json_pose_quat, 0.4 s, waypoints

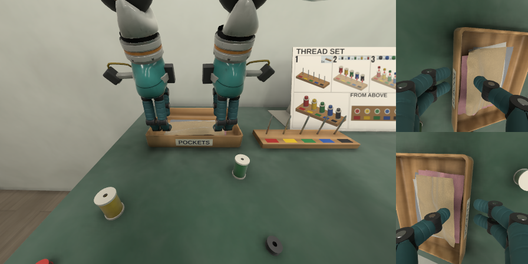R 501 -32 111, 34 3 -94, -93 -15 -34, 32, tips 0 -25 146, 12 24 147, -12 24 146. L 496 105 110, 34 0 -94, 94 5 34, 32, tips 0 25 146, 12 -24 147, -12 -24 147. Base. Head 3 32. Camera 198 5 258, 85 5 -53, 5 -100 0
{"right": {"position": [0.501, -0.032, 0.111], "rotation": [0.123, -0.749, 0.640, -0.123], "gripper": 0.032, "thumb": [0.000, -0.025, 0.146], "index": [0.012, 0.024, 0.147], "middle": [-0.012, 0.024, 0.146]}, "left": {"position": [0.496, 0.105, 0.110], "rotation": [0.125, 0.679, 0.713, 0.121], "gripper": 0.032, "thumb": [0.000, 0.025, 0.146], "index": [0.012, -0.024, 0.147], "middle": [-0.012, -0.024, 0.147]}, "base": [0.000, 0.000, 0.000], "head": [0.054, 0.560]}

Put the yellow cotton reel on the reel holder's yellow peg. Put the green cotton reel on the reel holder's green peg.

{"right": {"position": [0.475, -0.034, 0.144], "rotation": [0.086, -0.723, 0.682, -0.070], "gripper": 0.044, "thumb": [0.000, -0.031, 0.146], "index": [0.012, 0.030, 0.147], "middle": [-0.012, 0.030, 0.146]}, "left": {"position": [0.470, 0.104, 0.143], "rotation": [0.080, 0.685, 0.720, 0.073], "gripper": 0.043, "thumb": [0.000, 0.031, 0.146], "index": [0.012, -0.030, 0.147], "middle": [-0.012, -0.030, 0.147]}}
